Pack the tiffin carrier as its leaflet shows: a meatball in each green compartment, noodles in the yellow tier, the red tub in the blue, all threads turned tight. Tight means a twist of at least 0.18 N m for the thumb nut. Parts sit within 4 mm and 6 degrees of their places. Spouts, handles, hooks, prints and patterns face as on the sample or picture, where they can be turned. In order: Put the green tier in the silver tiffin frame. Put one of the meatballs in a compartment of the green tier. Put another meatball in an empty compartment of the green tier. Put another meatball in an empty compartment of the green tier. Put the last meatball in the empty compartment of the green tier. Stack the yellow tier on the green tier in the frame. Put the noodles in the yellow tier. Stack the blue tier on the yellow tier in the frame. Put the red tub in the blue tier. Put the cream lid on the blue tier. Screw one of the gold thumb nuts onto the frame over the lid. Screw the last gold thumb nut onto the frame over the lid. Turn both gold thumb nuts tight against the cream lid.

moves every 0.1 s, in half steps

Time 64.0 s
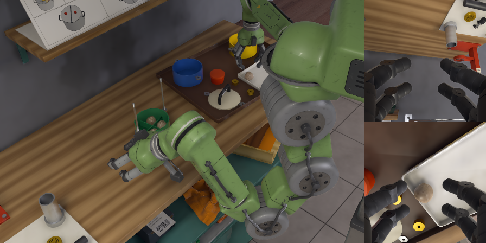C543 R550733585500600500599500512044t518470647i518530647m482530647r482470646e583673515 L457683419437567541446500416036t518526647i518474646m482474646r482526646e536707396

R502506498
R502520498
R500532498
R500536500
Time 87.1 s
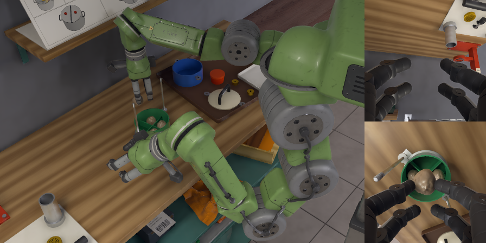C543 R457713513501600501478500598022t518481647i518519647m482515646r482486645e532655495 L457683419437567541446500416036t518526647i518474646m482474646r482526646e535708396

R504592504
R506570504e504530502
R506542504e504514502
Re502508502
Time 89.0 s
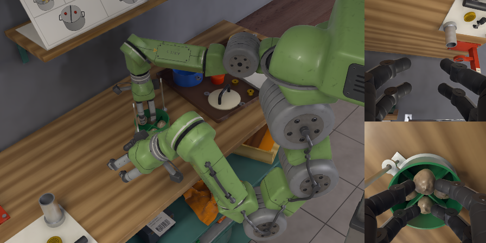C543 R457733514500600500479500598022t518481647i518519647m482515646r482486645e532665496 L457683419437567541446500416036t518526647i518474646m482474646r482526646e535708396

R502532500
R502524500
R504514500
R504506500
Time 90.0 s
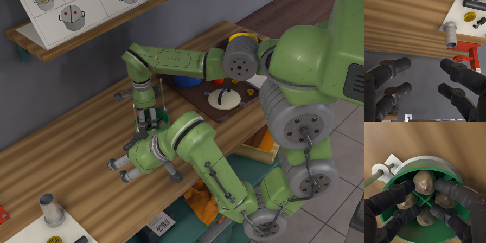C543 R457739514500600500479500598023t518481647i518520647m482515646r482486645e532668496 L457683419437567541446500416036t518526647i518474646m482474646r482526646e535708396

Rt500498500i500502500m500502500r500498500
Rt500497500i500502500m500503500r500497500
hold
Rt500499500i500503500
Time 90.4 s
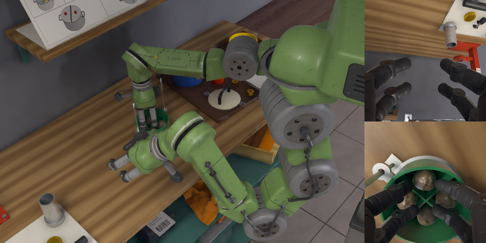C543 R457739514500600500479500598027t518478647i518521647m482517646r482483645e532668496 L457683419437567541446500416036t518526647i518474646m482474646r482526646e535708396

hold
R502494500t500501500
R502482500i500502500
R504474500i500501500
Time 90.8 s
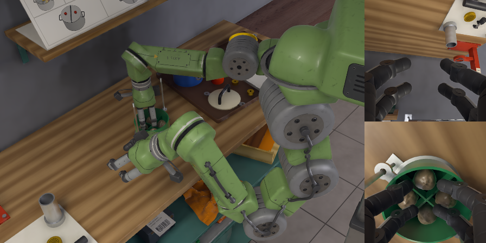C543 R457737514500600500479500598028t518478647i518523647m482517646r482483645e532667496 L457683419437567541446500416036t518526647i518474646m482474646r482526646e535708396

R504474500i500499500m500503500r500498501
R504480500r500497501
Rm500503501r500497501
Ri500499500m500502501r500497501
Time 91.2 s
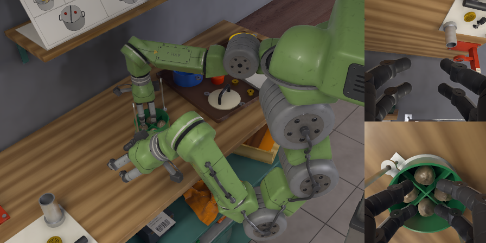C543 R457733514500600500479500598027t518479647i518522647m482520646r482481646e533666496 L457683419437567541446500416036t518526647i518474646m482474646r482526646e535708396

hold
hold
R504480500t500505500i500495500m500495500r500505500
R504456500
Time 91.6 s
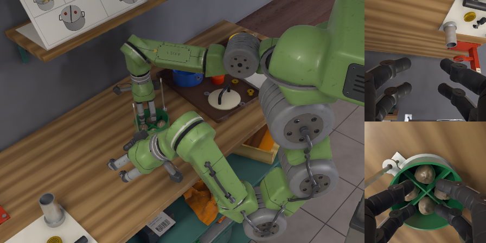C543 R457731514500600500479500598023t518481647i518520647m482519647r482481647e533666496 L457683419437567541446500416036t518526647i518474646m482474646r482526646e535708396

R502430500i500495500
R502410500t500507498i500490497m500490497r500510497
R502396500t500501500i500498500m500499500r500501500
R504394500
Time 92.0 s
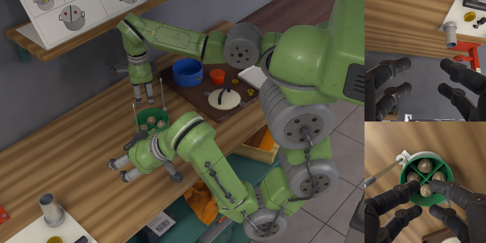C543 R457712514499600500479500598011t518486646i518513646m482513646r482487646e533658496 L457683419437567541446500416036t518526647i518474646m482474646r482526646e535708396

R504392502
R510398506502502500500
R531426531506512500500i500501500
R554464556508524500500
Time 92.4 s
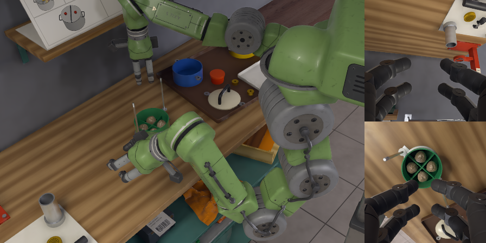C543 R461694518499600503485497599015t518484647i518515647m482515647r482485647e534647496 L457683419438567541446500416036t518526647i518474646m482474646r482526646e535708396

R568496572510530500500
R574514578512532500500
R574522578512532502500
R574524576512534502500
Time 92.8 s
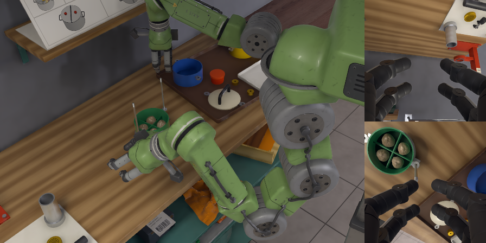C543 R476696534498599511508489599015t518484647i518516646m482516647r482485647e545653500 L457683419437567541446500416036t518526647i518474646m482474646r482526646e535708396

R572524578514534504500
R572524576514532504500
R572522576512530504500e548526511
R572522576512532506500
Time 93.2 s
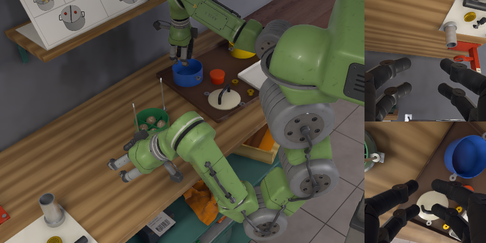C543 R490701551498598520532482593015t518484647i518516646m482516647r482485647e556661503 L457683419437567541446500416036t518526647i518474646m482474646r482526646e535708396

R572522576512532506500
R572522576514530508500
R570522576514530508500
R572522576512532508500
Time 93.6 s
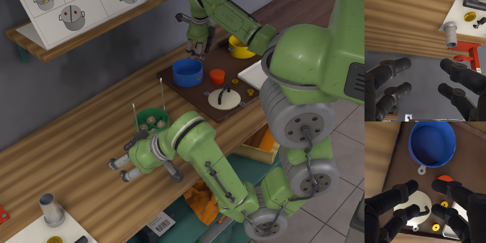C543 R505706568497596529553477581015t518484647i518516646m482516647r482485647e565668505 L457683419437567541446500416036t518526647i518474646m482474646r482526646e535708396

R572522576512532510500
R570522574514530510500
R572522574514530512500
R572520574512530512500
